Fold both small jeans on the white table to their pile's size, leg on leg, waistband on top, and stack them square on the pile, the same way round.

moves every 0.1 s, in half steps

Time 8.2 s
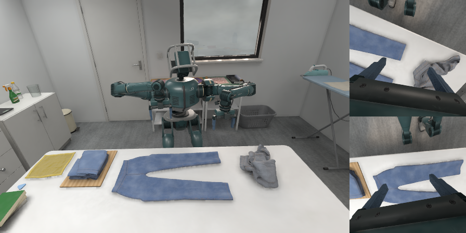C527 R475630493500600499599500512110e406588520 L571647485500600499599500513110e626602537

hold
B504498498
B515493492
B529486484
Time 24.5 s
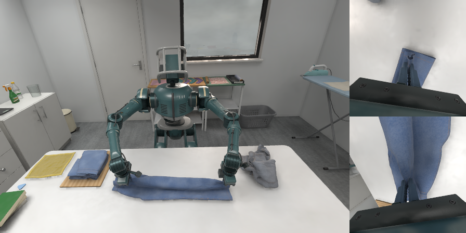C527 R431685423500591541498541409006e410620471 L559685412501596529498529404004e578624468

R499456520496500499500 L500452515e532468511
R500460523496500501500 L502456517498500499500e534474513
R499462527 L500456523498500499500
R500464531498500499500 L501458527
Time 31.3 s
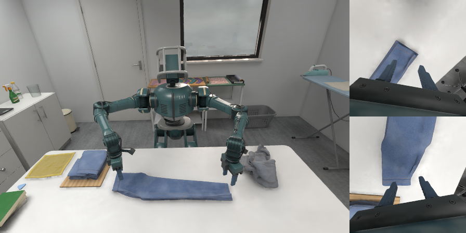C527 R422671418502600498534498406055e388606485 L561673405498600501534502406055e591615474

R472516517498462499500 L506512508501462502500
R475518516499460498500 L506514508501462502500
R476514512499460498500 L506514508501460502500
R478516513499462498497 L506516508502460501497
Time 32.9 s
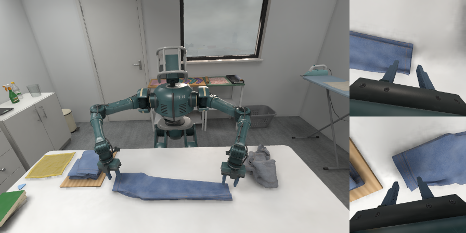C527 R409688426509600499598491485048e377615494 L563688410491600500599509485048e597621478

R495528503499476498500 L501528502503476503500
R499526504499478498500 L502526501502476501500
R499518502498486499500 L499516502
L498506499500494500500
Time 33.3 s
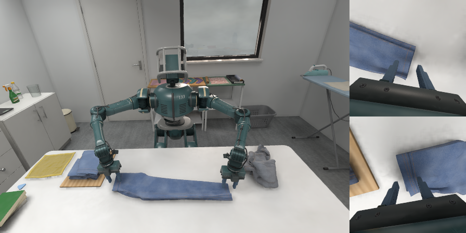C527 R408692426510599500599490498048e377617494 L564692410490600500600510498048e597623479

L500500500
R500500500500500500500
hold
R500502500 L500502500
R502512501 L498512499
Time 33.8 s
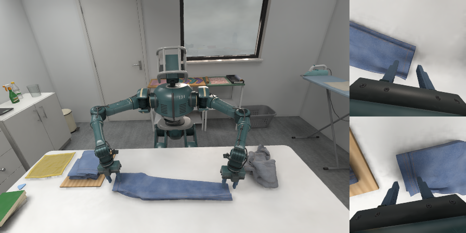C527 R409692426510599500599490498048e377617494 L564693410490600500600510499048e597624479

R504524501 L496524501
R505532503 L496532501
R503532503 L496532501
R502522501 L498522501
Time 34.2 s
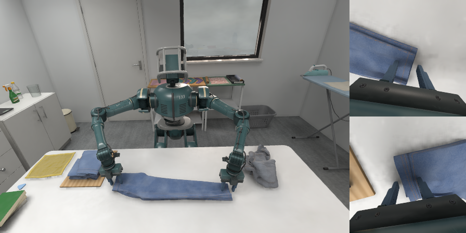C527 R409698427510600500599490498048e378620494 L563699410490600500600510499048e596626478

R502512501 L498512501
R502506501 L500508500
R500506500 L498508499
R500506500
L500508500
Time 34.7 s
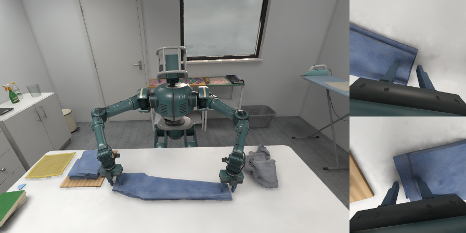C527 R410699427510599499599490498048e378620493 L563700410490600500600510499048e596627478

hold
R502508501500500500495 L498508499500502500495
hold
R506506500 L494506500502500501495
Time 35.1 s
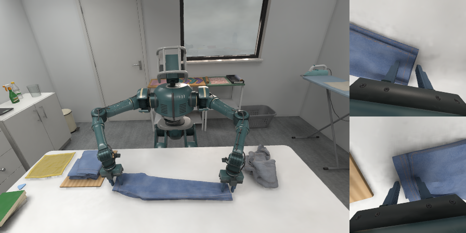C527 R410699427510599499599490498043e378620493 L562700410490600500600510498039e596627478

R504506499502500501495 L492506500
R506506500 L494506500500500500495
R504506501502500501495 L494506500
R506506502 L496506501500500500495
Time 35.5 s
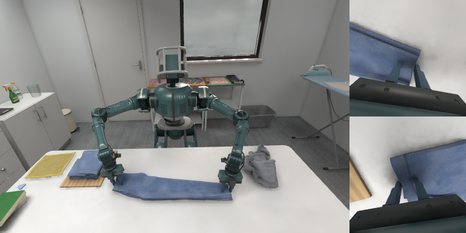C527 R411699427511599500599489498034e378620493 L561700410490599500599510499030e596627478

R506508502499500502495 L494508500
R508508500 L494508500501500498495
R506508502502500501495 L494506500
R506506500 L494508500502500501495
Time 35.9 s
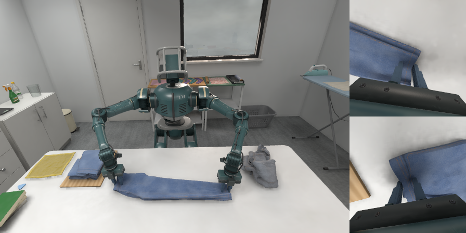C527 R412699427510599499599490498027e378620493 L560700410490600500600510499022e595627477

R508508500502500501495 L492508500502500501500
R508508500 L491508502500500500495
R508508502500500500495 L491508502
R508506502 L493508502502500499495
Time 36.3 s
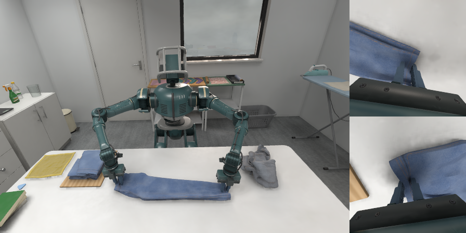C527 R413699426510599499599490498020e379620492 L559699410490599499599510499014e595627477

R506508502502498501495
R504508501502498501500 L498508501500500500496
R503508503502500501495 L498508499500500500500
R501508502 L498508499502500501497
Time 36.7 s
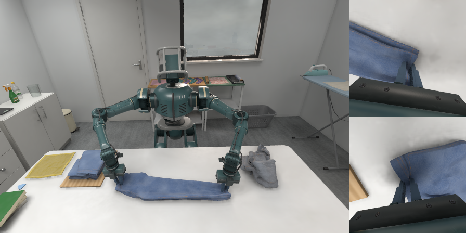C527 R414698427510600499599490498013e379620492 L558699410490599500599510499008e595627477

R501508502500500500496
L499510502500502500497
R501508502502500501496
hold
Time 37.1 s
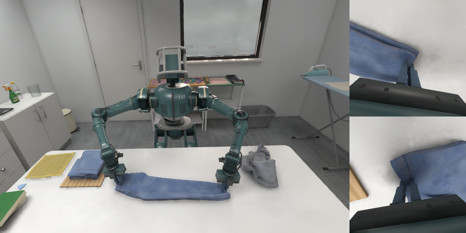C527 R414698427510600499600490498012e379620492 L558699410490599499599510498005e595627477

L501510502502500499500
hold
hold
L499498502
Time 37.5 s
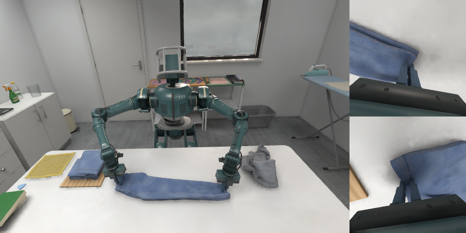C527 R414698427510600499600490498012e379620492 L558699410490599500599510498005e594627477

L499484502
L498472501502500501500
L494462498
L490460499501500498500
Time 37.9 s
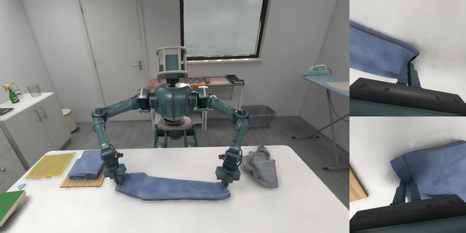C527 R414698427510600499600490498012e379620492 L557693410490600501599510498005e595625477

L488458499500500494500
L484456500500500494500
L480456499502500494500
L485472500501500496500
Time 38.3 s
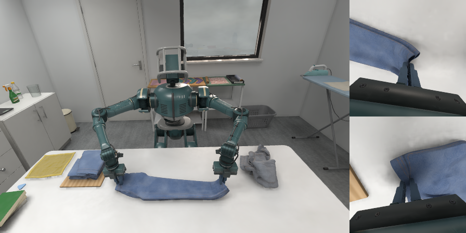C527 R414698427510600499600490498012e379620492 L554684410494600501600506498005e594621476

hold
hold
hold
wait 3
L499502498
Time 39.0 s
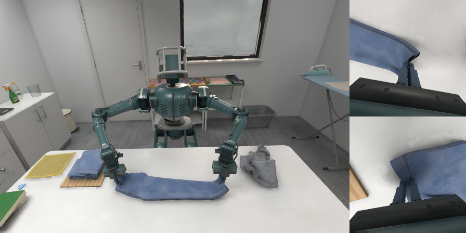C527 R414698427510600499600490498012e379620492 L554684410495600501600505499005e593620476

hold
hold
hold
L485482500501500496500
L471464500500500494500
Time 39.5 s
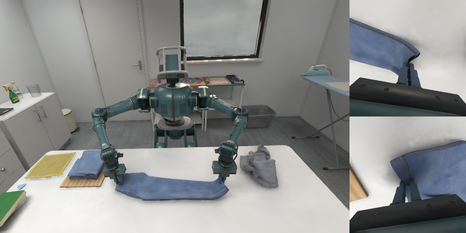C527 R414698426510600499600490498012e379620492 L553683410495600501600505499005e592620475

Re501502496 L459456499500500492500e475470485
L457460499500500492500
L449464499500500494500
L442466499500500494500
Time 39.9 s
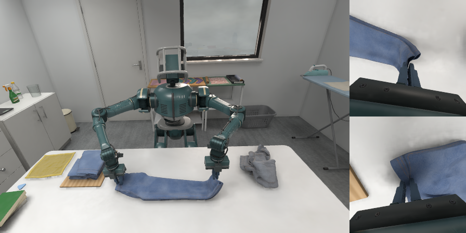C527 R414698427510600499600490498012e379620492 L543674410501600500600499499005e586615472

L436470499500500492500
L430478500500500492500
L425490501500500494500
L423498500500500494500e433490480
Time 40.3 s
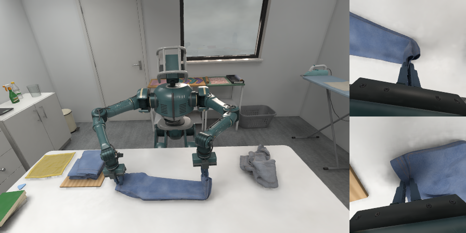C527 R414698427510600499600490498012e379620492 L529669410506600500600494499005e575612467

L423502500500500494500
L421504499500500494500
L425514501500500494500
L428522499500500494500
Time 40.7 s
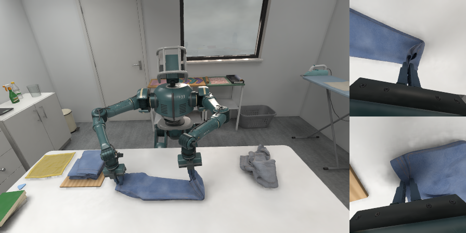C527 R414698426510600499600490498012e379620492 L513670411511599501599489499005e560612464

L432530498499500496500
L438536500499500496500
L448538500
L454536500499500498500
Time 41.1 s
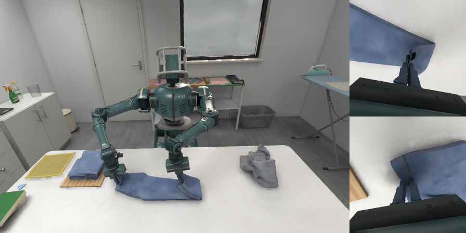C527 R414698427510600499600490498012e379620492 L500677411514599500599486499005e546617464

L461536498
L465536499501500498500
L471536498
L477534500
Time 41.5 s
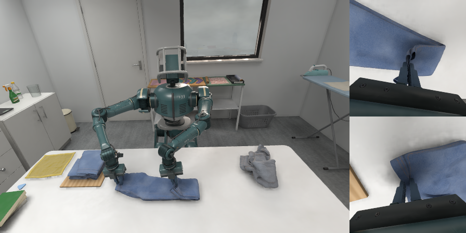C527 R414698427510600499600490498012e379620492 L493685411515599501599485499005e536622465

L488522499
L496510499
hold
L500500500501500498500
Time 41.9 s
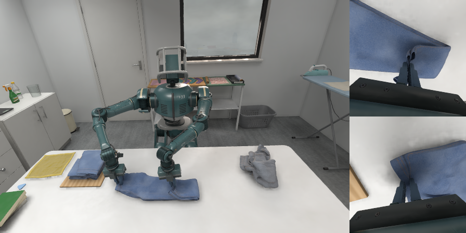C527 R414698427510600499600490498012e379620492 L491688411515599500599485499005e533624466

hold
hold
hold
hold
L498508499
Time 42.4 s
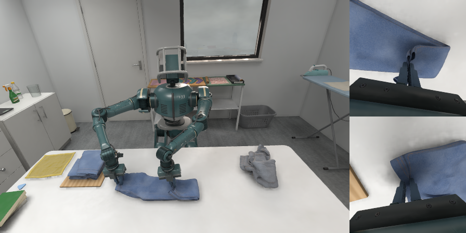C527 R414698427510600499600490498012e379620492 L491687411516599501599484499005e533624466

L494514498500500500510
L492512500499500502508
L490504499500500506517
L488502499500500508500
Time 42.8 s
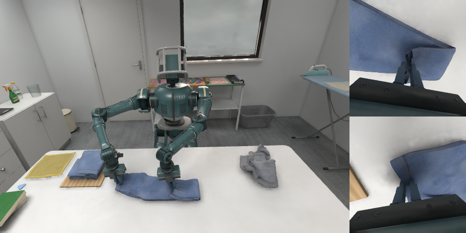C527 R414698427510600499600490498012e379620492 L490689411513599501599487499018e532625467

L484502500500500508524
L481500501500500506500
L484500500500500506519
L484502500500502508500
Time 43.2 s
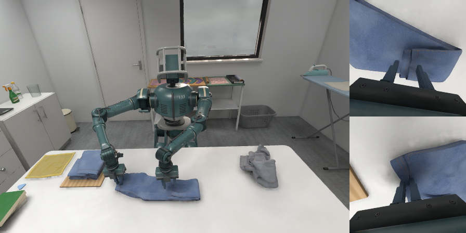C527 R414698427510600499600490498012e379620492 L486689411508600501600492499050e531625467

L484500500500500508509
L484494500500500508500e501490498
L484486500500500508500
L494470500500500508500
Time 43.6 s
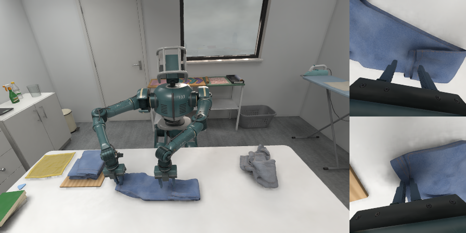C527 R414698427510600499600490498012e379620492 L483687411502600500600498499055e532624466

R501506502 L506456502500500508503
R501496502502498499500 L517442505500500506500
R504482501 L525434507500500506500
R506464502 L531438508500500506500
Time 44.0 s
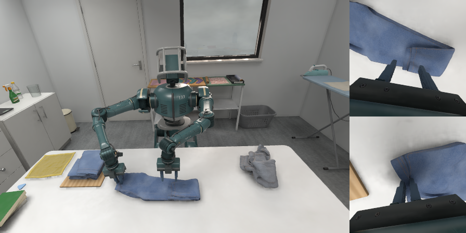C527 R414696427510599500599490499012e379620492 L487675412497600500600503499058e542618464

R508448500499500502500 L535450509500500506500
R513436499501500504500 L539468509502500507500
R521430499501498504500 L545482508502500509500
R532426498501498504500 L556488509502500509500e572490503
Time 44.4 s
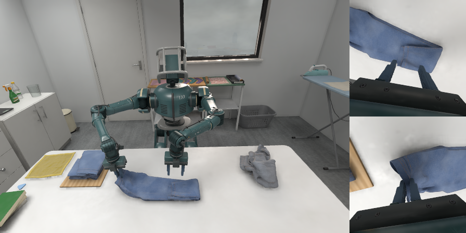C527 R418683427508600500600492499012e379615492 L495669414492600500600509499058e555615464

R539424500500500506500 L564490509502500509500
R548426500500500506500 L573490507500500508500
R554430498501500504500 L581492507499500510500
R561436498501500504500e532464475 L585492508502500509500
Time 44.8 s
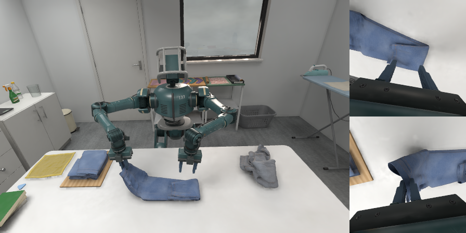C527 R428668426504600501600496499012e383608489 L511666415485599500599515499058e572614467

R569442498501500504500e539462471 L587492509502500509500
R577446500500500506500 L587492509502500509500
R585452500 L587494507502500509500
R592458498501500504500 L585494508500500508500
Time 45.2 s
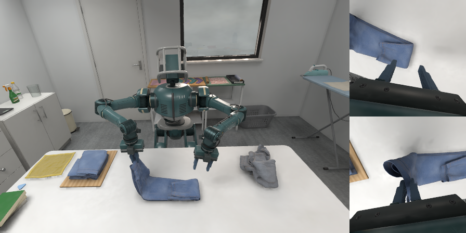C527 R445657426500600501600500499012e392601482 L529665417479598501598521499058e589615473

R594466498500500506500 L579496507500500508500
R600476498 L571496507500500508500e551502534
R602484499499500504500 L563496505502500509500e540500529
R600492498501500504500e585486469 L551496503502500509500e534502526
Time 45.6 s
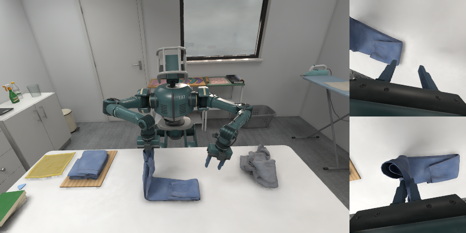C527 R466652426496600501600504499012e407598475 L544664418473596501596528499058e600616480

R600500498500500506500 L541498503500500508500
R600510498 L532500504500500508500
R598522499499498504500 L526502505500500506500
R594530498499500504500 L520504501501500504500
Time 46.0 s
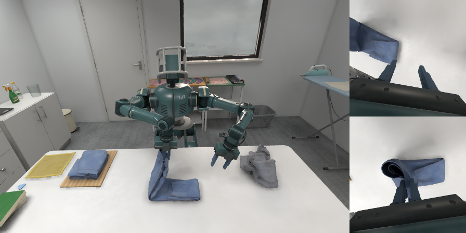C527 R486655426492600501600508499012e426598469 L550664419467595501595533499058e604617484

R589538499500500506500 L520504501501500504500
R583546500 L520506501501500504500
R579550501499500504500 L518508503499500504500
R568556500499500504500 L514510502499500504500
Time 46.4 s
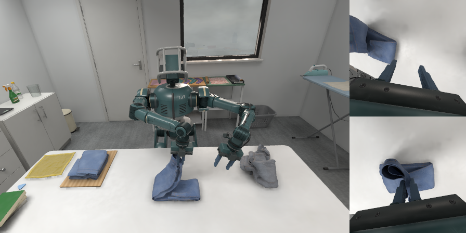C527 R503664426488599501599512499012e445603467 L554665419465594501594535498058e607619486

R558558499498500506500 L516510502500500506500
R548560500499500504500 L514512502
R539556500499500504500 L512514501501500504500
R527552499 L508514500499500504500
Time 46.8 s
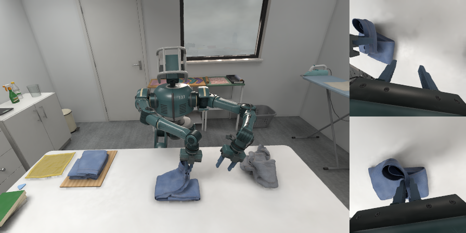C527 R513676426485599500599515499012e459612469 L557668419461592501592539499058e608620488

R521546499501500502500 L508514502498500506500
R515538500501500502500 L504516501500500506500
R510528501 L502516501
R504516499 L500510500
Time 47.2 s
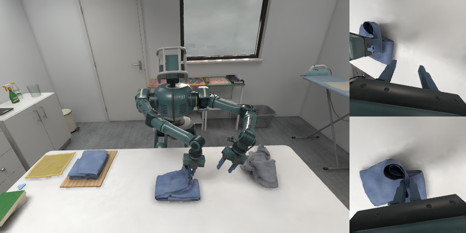C527 R516684426484599501599516499012e466618471 L558671420458591501591542499058e609622489

hold
R500500500
hold
R500500500
R504506501
R508514500500500500510
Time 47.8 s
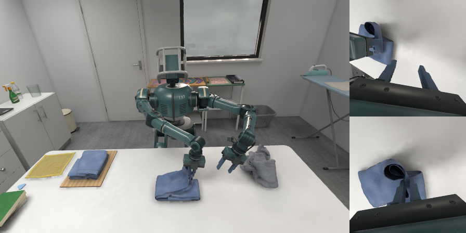C527 R516685426484599501599516499012e466619471 L558671420458591501591542499058e609622489

R512512501499500498500
R516506500500500494512 L500500500499500502500
R516500500500500492500 L500500500
R518500501500500492514
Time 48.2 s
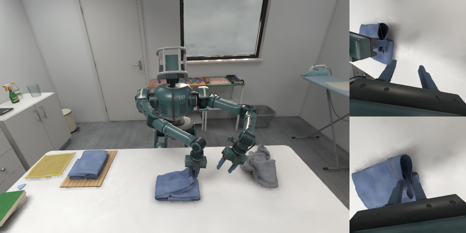C527 R519686426488599501599512499032e468620472 L558671420458591501591542499058e609623489

R519500499500500492500
R519502499500500492519
R521502499500500492500
R521500499498500491507
